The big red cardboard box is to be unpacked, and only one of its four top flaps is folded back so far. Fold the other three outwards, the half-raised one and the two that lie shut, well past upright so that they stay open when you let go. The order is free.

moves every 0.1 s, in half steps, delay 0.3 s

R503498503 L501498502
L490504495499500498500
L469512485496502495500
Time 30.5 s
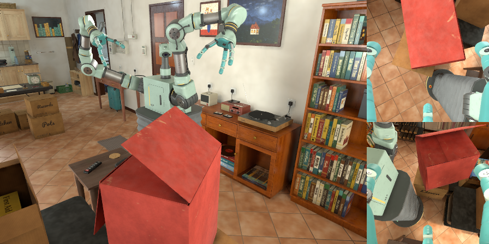C521 R402535588560563451421537451142t500418647i571541647m429541647e353561643 L536541516463584460408462506142t500582647i571459647m429459647e494508558

L441522470493502492500
L410532455489504487500
L390540445488504483500
L379544438487506481500
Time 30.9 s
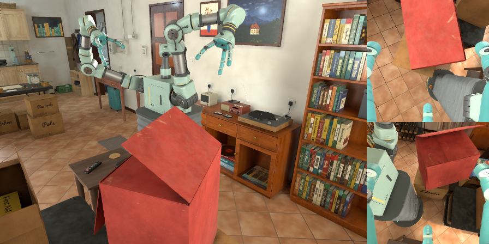C521 R402535588560563451421537451142t500418647i571541647m429541647e353561643 L533543514464584458407464507142t500582647i571459647m429459647e488510555

R501498502 L376546437487506481500e360586456
L376548437488506483500e364594463
L377548439486506484500
L379548438486506484500
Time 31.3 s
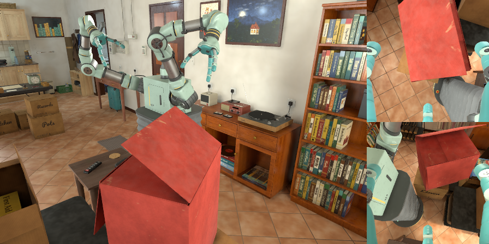C521 R402535588560563451421537451142t500418647i571541647m429541647e353561643 L514550504471584454404474512142t500582647i571459647m429459647e467520547

L378548436485506482500
L376550435485506482500
L376550435485506482500
L374548436485506482500
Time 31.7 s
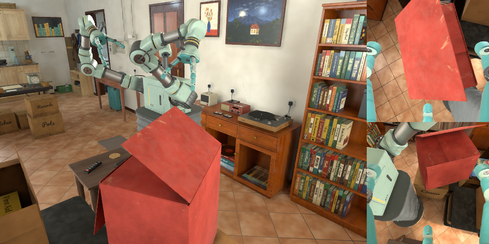C521 R402535588560563451421537451142t500418647i571541647m429541647e353561643 L495558494478583448403484516142t500582647i571459647m429459647e447537542

L376548437488506483500
L376548437488506483500
L378548436486506484500
L379548438486506484500
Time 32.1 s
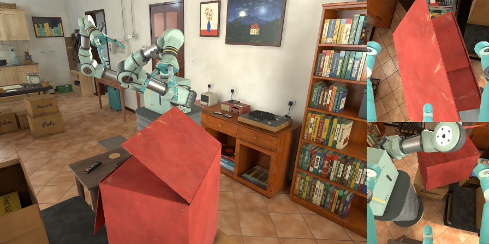C521 R402535588560563451421537451142t500418647i571541647m429541647e353561643 L477564485484581443402495519142t500582647i571459647m429459647e436553539

L394544444487506486500
L413536456490504489500
L443524469493504492500
L471512485
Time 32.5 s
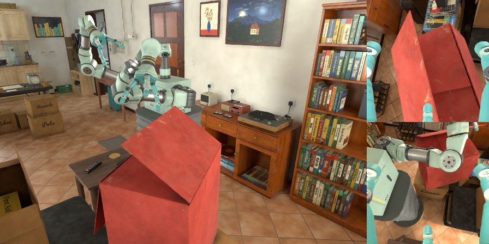C521 R402535588560563451421537451142t500418647i571541647m429541647e353561643 L456573473491577437403507522142t500582647i571459647m429459647e427582535

hold
hold
hold
L503498501
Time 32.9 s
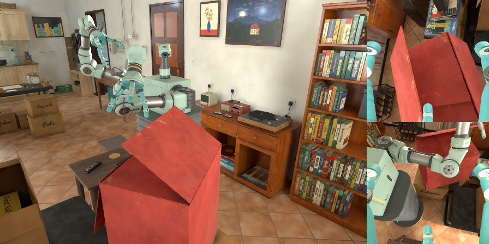C521 R402535588560563451421537451142t500418647i571541647m429541647e353561643 L448576469493576435403511523142t500582647i571459647m429459647e427590533

hold
hold
L504496501
L507494502
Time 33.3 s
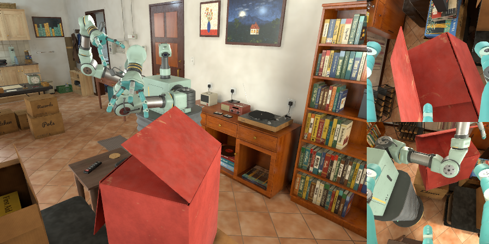C521 R402535588560563451421537451142t500418647i571541647m429541647e353561643 L448576469493576435403511524142t500582647i571459647m429459647e427591533

hold
hold
hold
hold
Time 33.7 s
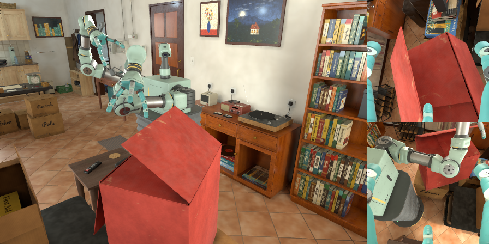C521 R402535588560563451421537451142t500418647i571541647m429541647e353561643 L448576469493576435403511524142t500582647i571459647m429459647e427590533

L511518496
L519540493
L528562490e505558490
L534570488e507560489
L540560486501502497500e506546492
